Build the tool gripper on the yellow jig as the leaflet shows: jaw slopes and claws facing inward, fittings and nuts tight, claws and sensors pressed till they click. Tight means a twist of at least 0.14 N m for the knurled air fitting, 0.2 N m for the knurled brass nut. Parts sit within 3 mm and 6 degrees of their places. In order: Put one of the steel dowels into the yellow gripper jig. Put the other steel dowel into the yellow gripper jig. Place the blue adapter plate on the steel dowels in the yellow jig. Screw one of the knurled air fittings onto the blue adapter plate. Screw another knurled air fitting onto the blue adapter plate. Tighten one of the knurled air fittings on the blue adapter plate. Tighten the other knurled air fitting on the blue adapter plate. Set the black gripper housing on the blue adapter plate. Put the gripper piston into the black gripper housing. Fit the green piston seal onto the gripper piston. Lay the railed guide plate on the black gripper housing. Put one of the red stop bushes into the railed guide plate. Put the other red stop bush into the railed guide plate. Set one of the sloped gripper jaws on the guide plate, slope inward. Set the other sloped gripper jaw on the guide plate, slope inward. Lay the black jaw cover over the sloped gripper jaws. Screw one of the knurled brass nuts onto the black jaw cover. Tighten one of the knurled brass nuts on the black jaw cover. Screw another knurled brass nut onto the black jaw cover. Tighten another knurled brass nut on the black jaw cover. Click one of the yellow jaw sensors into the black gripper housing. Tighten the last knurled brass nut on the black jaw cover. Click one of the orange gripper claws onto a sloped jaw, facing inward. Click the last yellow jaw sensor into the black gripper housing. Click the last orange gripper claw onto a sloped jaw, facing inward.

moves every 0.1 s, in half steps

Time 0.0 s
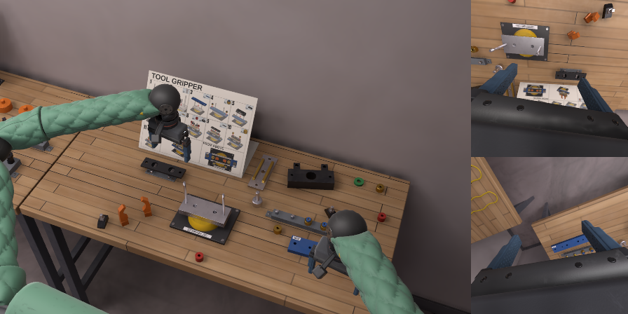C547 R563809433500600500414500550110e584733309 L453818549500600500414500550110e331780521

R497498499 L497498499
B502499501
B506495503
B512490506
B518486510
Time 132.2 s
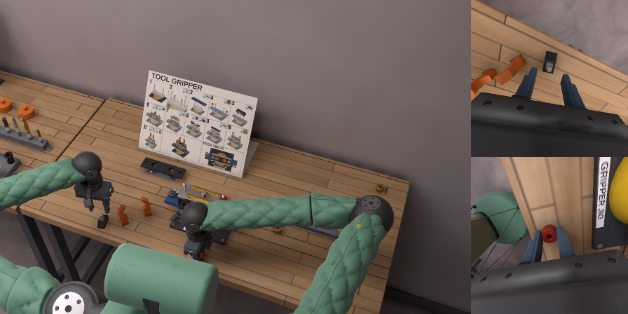C547 R474888501500600500536500593025e595807479 L391873536500600499402501518044e287810466

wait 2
R501494497
R501472497
R500446500
R497418510
R494406524e494450502
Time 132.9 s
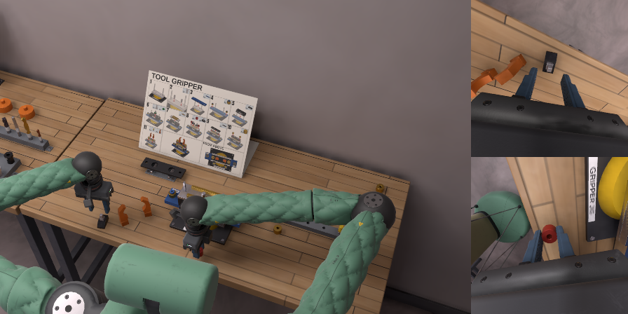C547 R474879501500600501536499593025e596802479 L391873536500600499402501518044e287810466

R489406546e479448507
R484416563
R480424575
R479424578
R479430578
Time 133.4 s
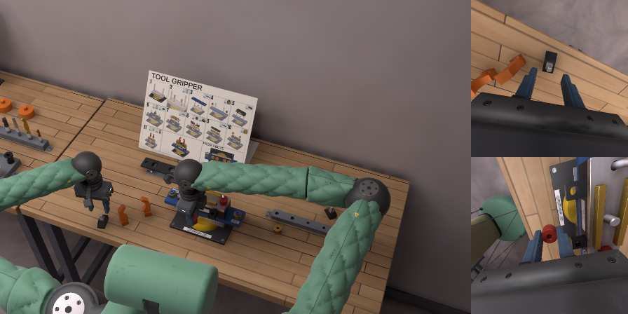C547 R469857518500600500536500593025e589790481 L391873537500600499402501518044e287811466

R479426578
R481428577
R481430577
R480438580
R479458573
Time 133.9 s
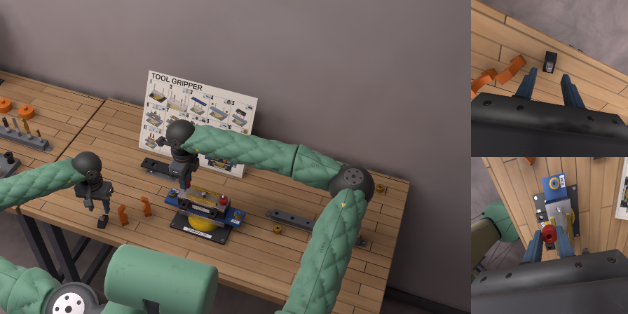C547 R463840540500600500536500593025e578783486 L391873536500600499402500518044e287811466

R488500545
R498532513
R503530497
hold
hold
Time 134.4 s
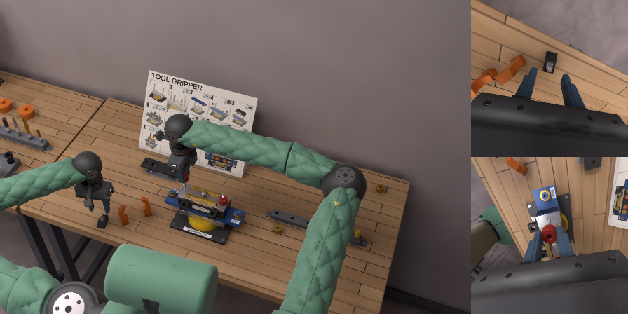C547 R462843546500600500536500593025e575785488 L391873536500600499402500518044e287811466

hold
hold
hold
R501508497
R501516497498502501500 L501500497
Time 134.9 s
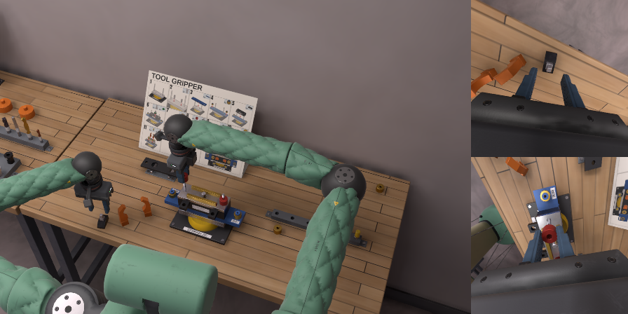C547 R462844546500600500536499593025e575785488 L391873536500600499402501518044e287811466

R501516497 L502518499
R501512497 L502538499502498499500
R501520497 L502548499
R501530496e490518508 L501550497
R501540496 L501538497
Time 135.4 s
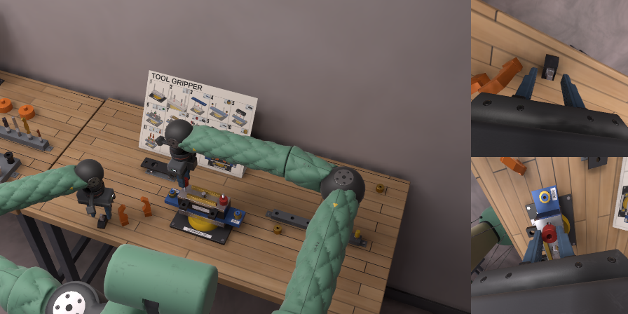C547 R462850546500600499537500593025e574788488 L391883537501600500401501517044e287811467

R501540497 L501524497
R501530497
R501516497 L501500497
hold
hold
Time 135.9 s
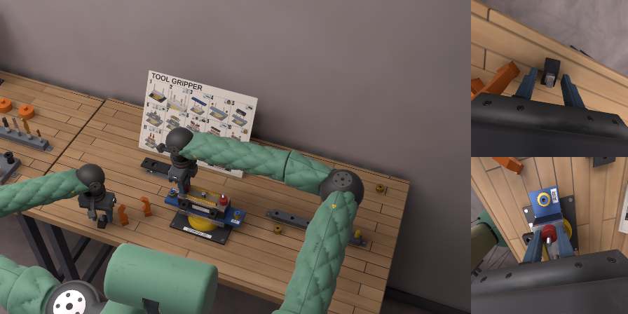C547 R462857546500600500537500593025e574792489 L391887537501600500401501517044e287811467

L499496498501500502460
L499496498501500502460
L501496497500500500460
L501496497500500500473
hold
hold
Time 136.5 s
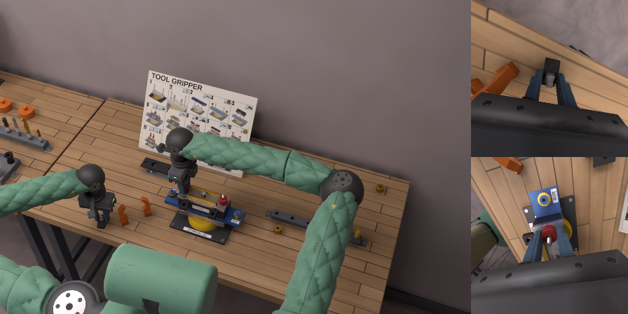C547 R462857546500600500537500593025e574792489 L391887537500600500401500517025e287811467

L501488497
L501474497
L502462499
L502460499
L501468497
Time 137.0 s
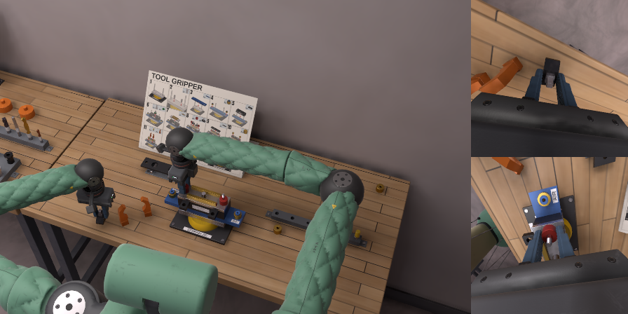C547 R462857546500600500537500593025e574792489 L391880537500600500401500517025e287811467

hold
hold
hold
L501494497
R501500497500500500510
hold
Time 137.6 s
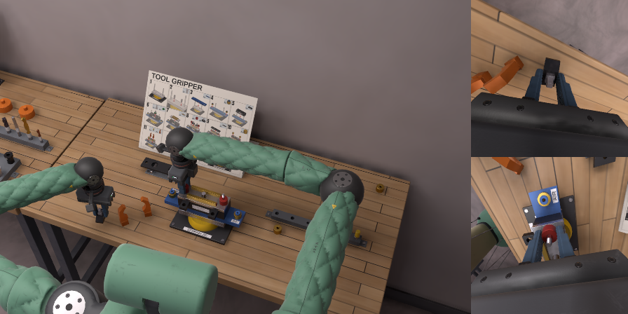C547 R462857546500600500537500593025e574792489 L391879537500600500401500517025e287810466

hold
hold
R501492496 L503492497
R501468496 L505466496500498500500
R508444497500500500509 L514436497500494500500
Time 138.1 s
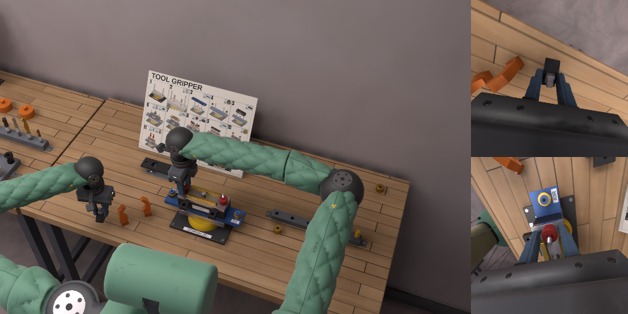C547 R461855546500600499537501593035e575791489 L391877537500600500401500516025e287810466

R537440495500506500500 L533418499500484500500
R571450496500514500500 L554414502500474500500
R599472497501520502500 L567424504500468500500
R611488496500522500500 L574434505500464500500e545456571
R611498496500522500500 L573442504500464500500
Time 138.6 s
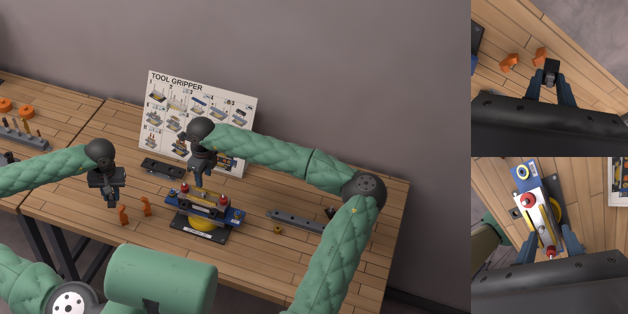C547 R480846546500600500548500588044e589786481 L405858538500600500400500493025e294803479

R611496496500522500500 L575442503500462500500
R609498495500522500500 L573448502500464500500
R611500494499522498500e562504454 L573450502500464500500
R611504494499522498500e560504453 L575456503502464499500
R611506494500522500500 L575462503502462499500
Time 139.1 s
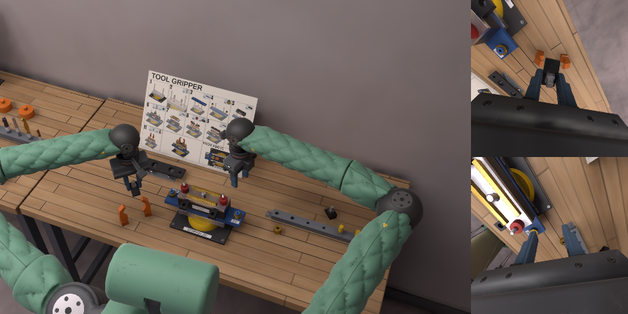C547 R509846545500600500565500576044e609786467 L424846539500600500408500460025e306792495

R613510496500524500500 L575468503499462498500e561458559
R613514496500524500500 L575474503499464498500e563460556
R609514495500522500500 L573478504500464500500e564466556
R611518494502522499500 L575484501500462500500e569470556
R607522496502522499500 L573490502500464500500e569472552
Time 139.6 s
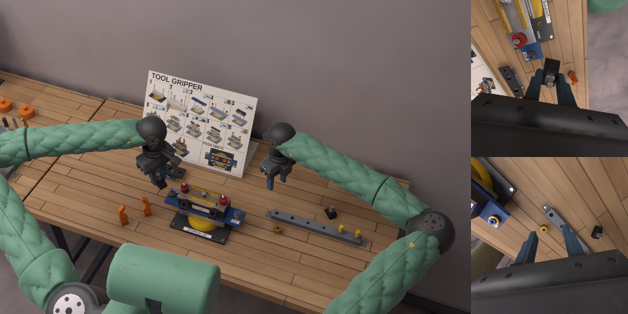C547 R539851545499600500580501561044e625790452 L444840541500600500427500431025e322782509

R609524497500522500500 L573492504502462499500e573472550
R609528495500522500500 L575494503502462499500e575476550
R606528494499522498500 L575498503500464500500e574480548
R609528495499522498500 L573510502500464500500e578486546
R609530497500522500500 L566522502500466500500e575494543
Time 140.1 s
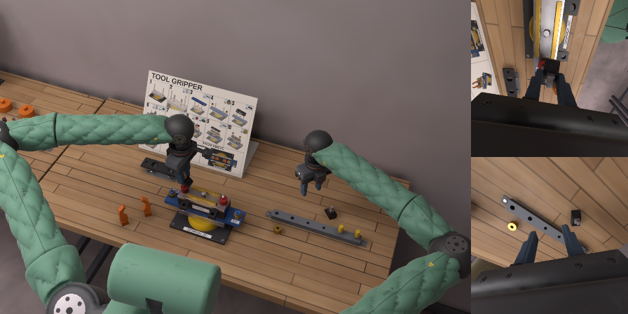C547 R567859544500600500590500543044e636794438 L464841542499600500455500411025e340775520

R602538495502520499500 L540536500502480499500e549508531
R590548496502518499500 L516544497e526518520
R552556496 L501532496e510518511
R516550497 L497508497499500498500e509508507
R499534498
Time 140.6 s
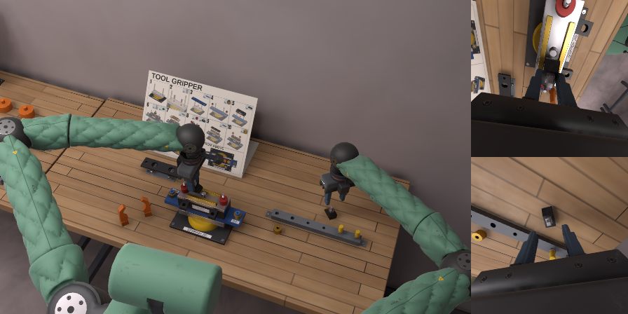C547 R585872544499600500595501532044e641801430 L469849542500600500463500407025e345777524

R499510498500502500500
hold
hold
hold
hold
R497496499 L497496499
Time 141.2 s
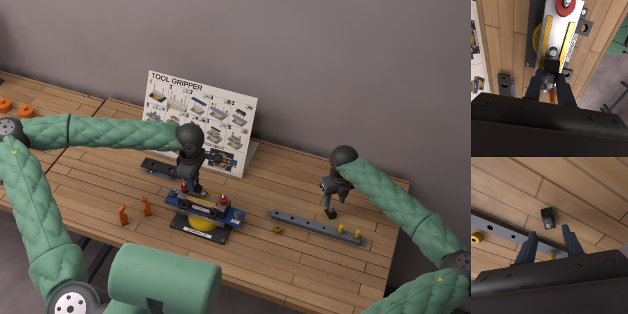C547 R585873544499600500595501531044e641801430 L469849543500600500463500407025e345777524

hold
R497496499
hold
hold
hold
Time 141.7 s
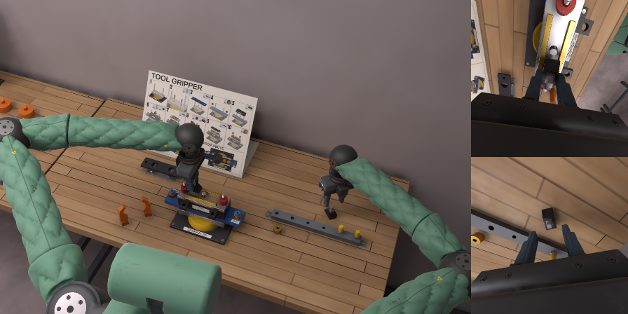C547 R585873544499600500595501531044e641801431 L469849543500600500463500407025e345777524

R501518497 L501506497
R501540496501498497500 L504514499
R499556496 L502516499
R499552498 L501510497
R501540497 L499510496
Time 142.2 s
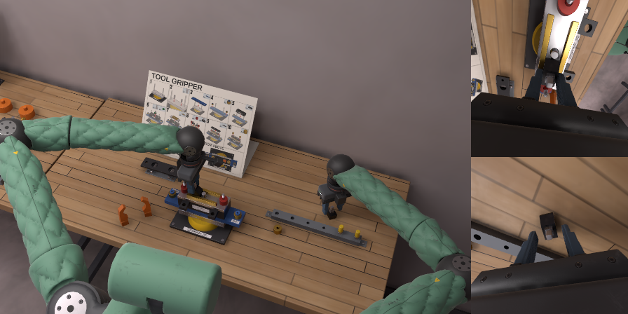C547 R585885544501600500595499532044e641806432 L469853543500600500463500407025e345779524

R499522498 L499512496
R499510496 L499512498
L499508498
hold
hold
R499498498500500500460
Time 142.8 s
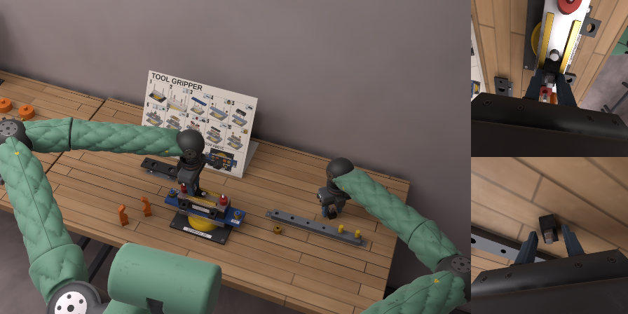C547 R585887544500600501595499532044e641808432 L469855543500600500463500407025e345780525

R499498498500500500460
R499496498500500500462
hold
R499494498
R499480498
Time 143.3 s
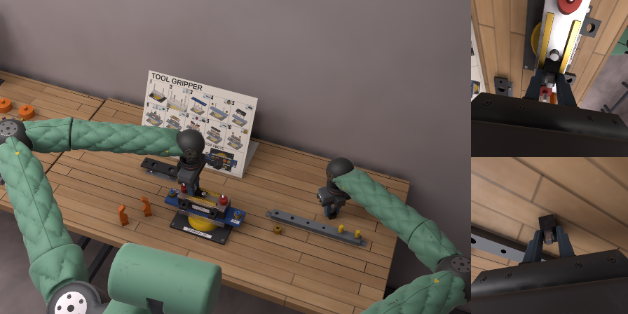C547 R585887544500600500595499532025e641808432 L469855543500600500463500407025e345780525

R499466498
R499460498
R499464498e493486511
R500474500
hold
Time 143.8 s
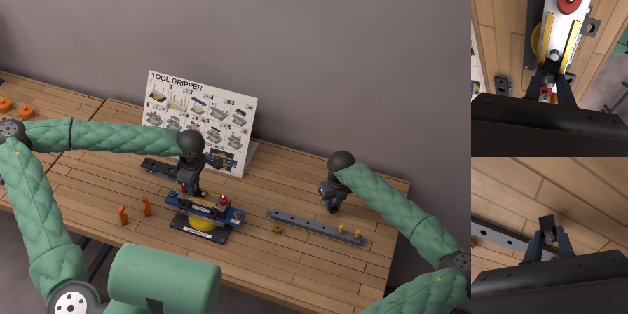C547 R585879544500600500595499532025e641804431 L469855543500600500463500407025e345780525

hold
R501498497
hold
hold
R501496496
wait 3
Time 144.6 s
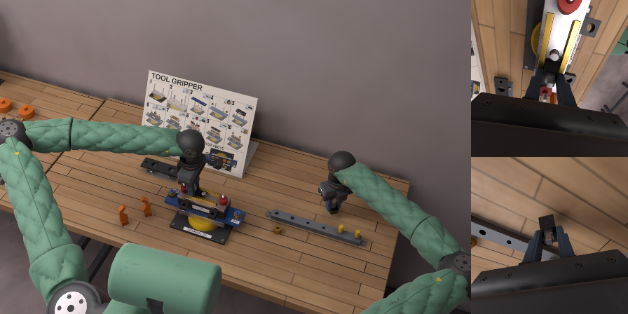C547 R585879544500600500595499532025e641804431 L469855543500600500463500407025e345780525

R478486497500494500500 L501500497500500500510
R451474494500488500500 L501500497500500500509
R423460493500482500500
R410454492500478500500
R401448491500476500500 L499496498
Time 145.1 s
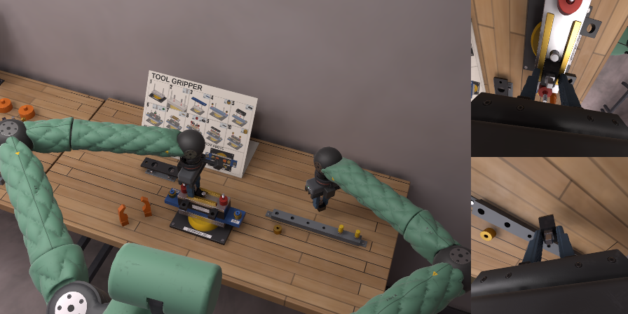C547 R571873543501600500590499543025e638801436 L469856543500600500463500407034e345780525

R401448491500476500500e465478551 L499492498
R403450490498476501500 L499470498
R403450490499476503500 L499444498500500500528e506480498
R403450490501476502500 L496420506e504470494
R405452489500476500500 L489414517e499474492
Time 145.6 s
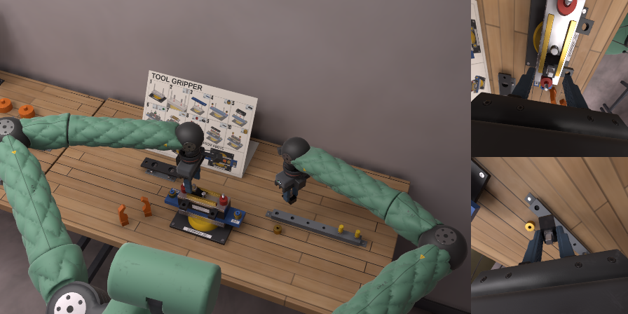C547 R545861541500600500578500562025e630794447 L469846544500600500463500407062e345776523

R401450491500476500500 L473442544e491494493
R403450490500476500500 L457488569e483516495
R404452492500476500500 L449526582e482528498
R404456492501476502500 L449544582e485534501
R403454490501474502500 L450552580e491536503
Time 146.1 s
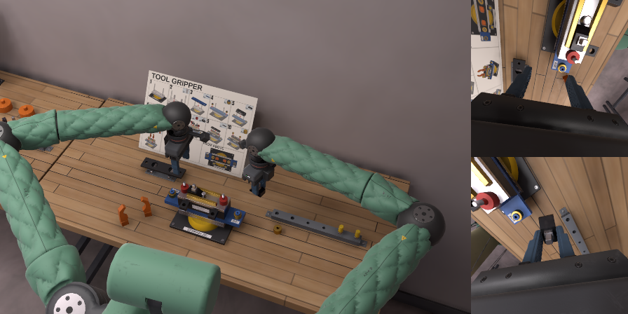C547 R519849539500600500562500578025e617788460 L457844561500600499463499407062e338779520

R405452489500474500500 L452554574e496534506
R400456487500474500500 L452558574e498534507
R400468489500476500500 L452558574e503532509
R404490492501476502500 L453556576
R414514492501478502500 L454558574
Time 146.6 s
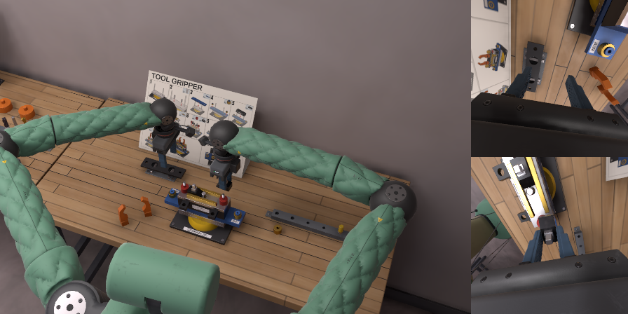C547 R493841537501600500543500590025e601783472 L444860582500600499463499407062e335786520

R446536492 L459566570
R483546493500496500500 L466570559
R502532495 L480566535e519530517
L494552508e521520516
L501530496
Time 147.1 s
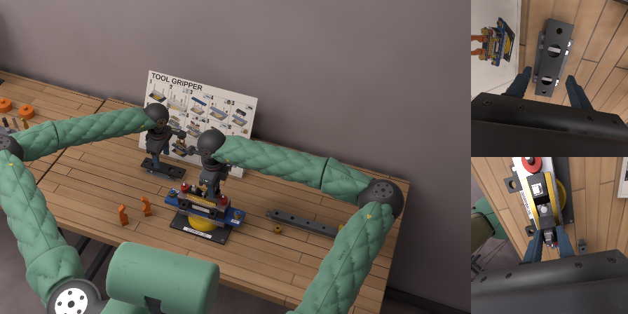C547 R486849536500600500537500593025e597787476 L437878595500600499463499407062e336793522

L501508496
hold
hold
hold
hold
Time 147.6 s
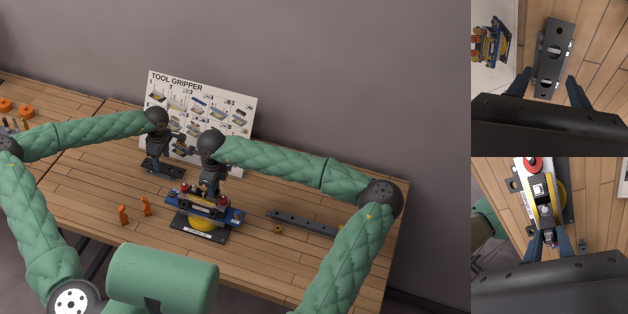C547 R486849536500600500537500593025e597787476 L437880595500600500463500407062e337794522

L503494497
L505494496
R501496497
hold
hold
hold
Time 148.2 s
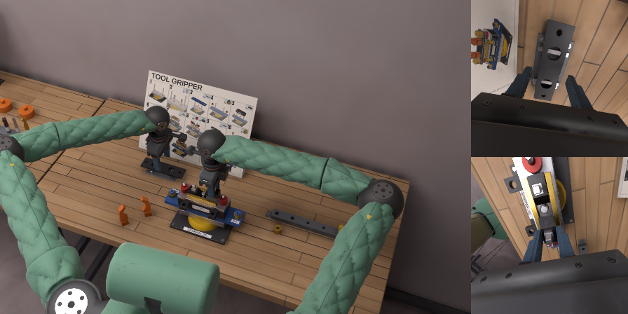C547 R486849536500600500537500593025e597787476 L437879595500600500463500407062e337794522

R503504497
R502512495501498502500 L501500496
R501514496 L501518496
R501510497 L501536496
R501510497 L499536498
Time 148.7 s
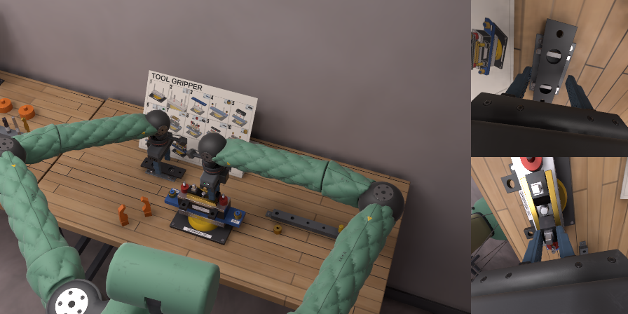C547 R486853536500600500536500593025e598790476 L437885594500600500463500407062e337795523

R501512497 L499526498502500499500
R501512497 L501510497
R501506497 L501500496
hold
hold
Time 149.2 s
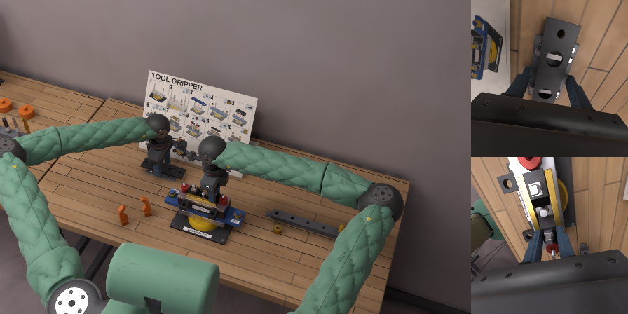C547 R486856536500600500536500593025e598791477 L437888594500600501463501407062e337797523

L501496497500500500460
L501496497500500500460
L501496497500500500460
L501496497500500500490
L501494497500500500490
L501480497500500500490
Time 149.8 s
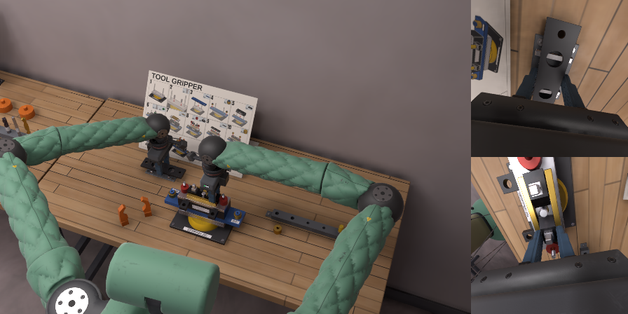C547 R486856536500600500536500593025e598791477 L437888594500600500463500407043e337797523

L501462497
L501454497
L501458497
L501470497e516490509
hold
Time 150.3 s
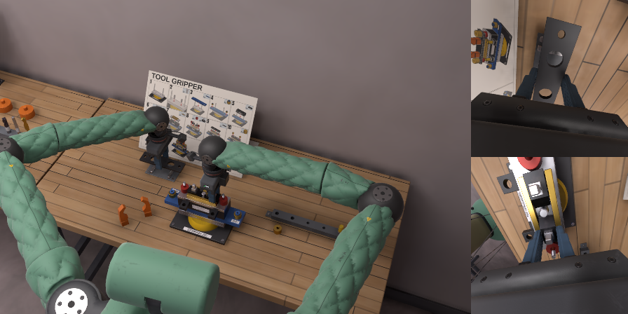C547 R486856536500600500536500593025e598791477 L437879594500600500463500407043e336794522

hold
L499496498
hold
hold
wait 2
R501498497500500500510
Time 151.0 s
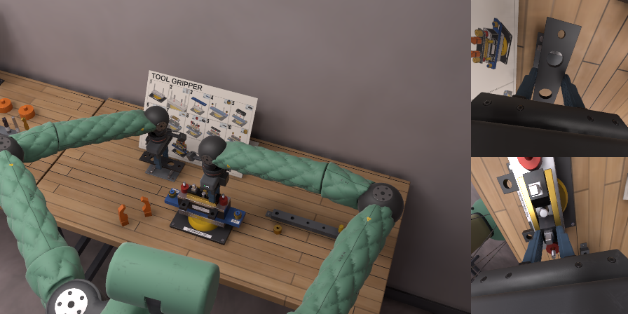C547 R486856536500600500536500593025e598791477 L437879594500600500463500407043e336794522

R501498497500500500509
hold
hold
R501492496 L502492495
R501470496 L513478483
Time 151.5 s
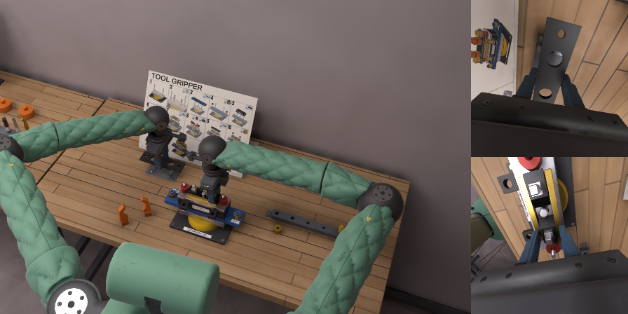C547 R486855536500600500536500593034e598791477 L437879594500600500463500407043e336793522

R503444497500500500511e492474501 L524462466
R513420500 L536442451
R529410503 L542430438
R559426511500496500500 L547424434
R590452519500494500500 L549424434e522472509
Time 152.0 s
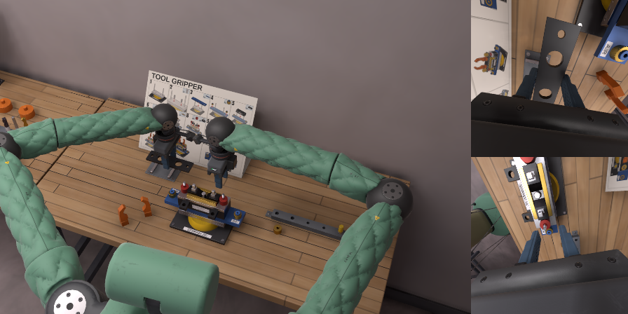C547 R495837538500600500535500594042e601782472 L447863580500600501463501407043e336788521

R606476524 L550426433e524466508
R611492524500496500500 L550428433
R611506524500494500500 L548430432
R606512524502494499500 L548432432
R605518522502494499500 L549434429
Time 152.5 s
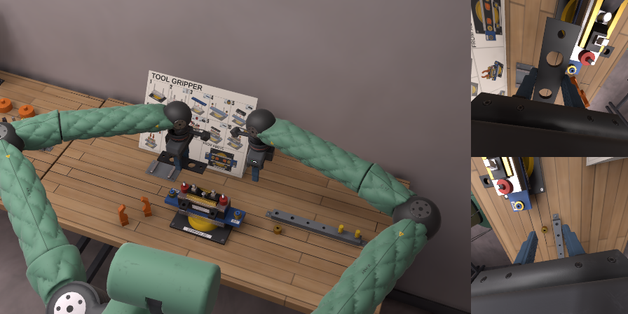C547 R523837545499600500530500595045e616785461 L460845563500600501463501407043e340780522

R605524522500494500500e536524470 L552438426e539468514
R608528523500494500500 L557446422500498500500e544468516
R606526524 L560462419e549472519
R606530524501496497500 L557492420e552484522
R604528522501494497500 L549518429498500501500
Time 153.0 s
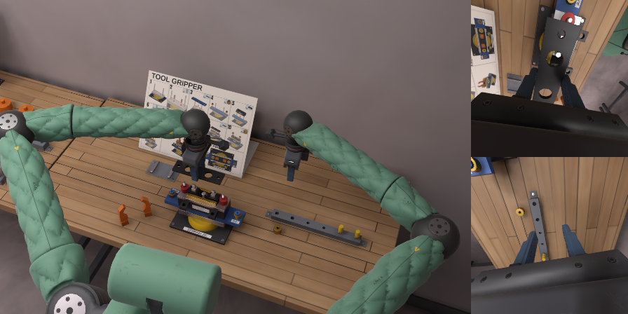C547 R551845552500600500526500597045e626790451 L475838543500600501464501407043e349771524

R604530522500494500500 L531540455
R606530524500494500500 L510546481
R604530524 L501528497
R606530524502496499500
R605530522502494499500
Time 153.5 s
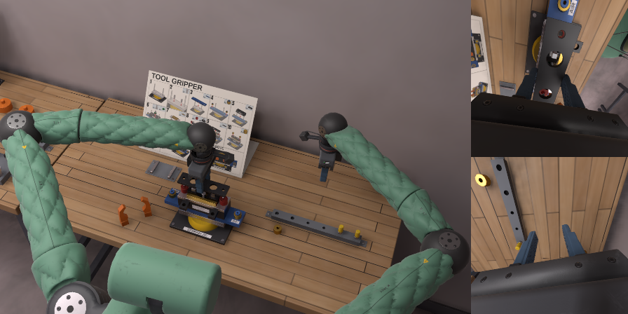C547 R579854559499600500521500598045e632797444 L478845540500600500464500407043e353774527

R605528520500494500500e504522499
R603528521500494500500e499520504
R604530524501494497500e495522510 L499498498
R602530525501494497500e492526513
R604526524e490522514
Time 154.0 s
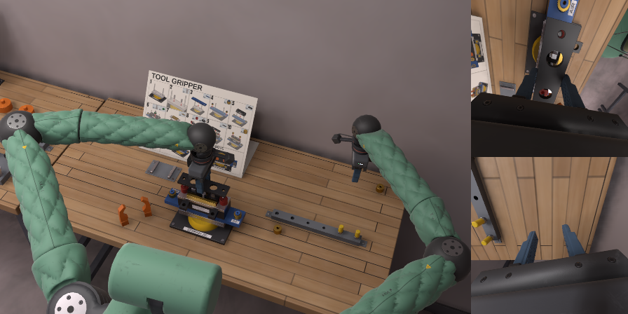C547 R607862566499600500515501599045e634801441 L478846540500600500464500407043e353774527

R601526521502496499500
R604530522502494499500
R597538521502494499500
R585550518
R548554510499498498500
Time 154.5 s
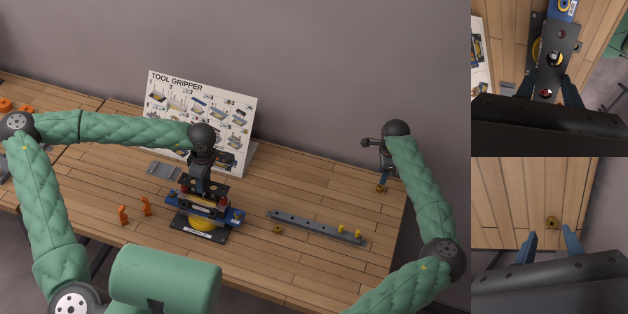C547 R632873572499600500512500599045e633807444 L478845540500600500464500407043e353774527

R518554504
R500530500
R497508497502500499500
hold
hold
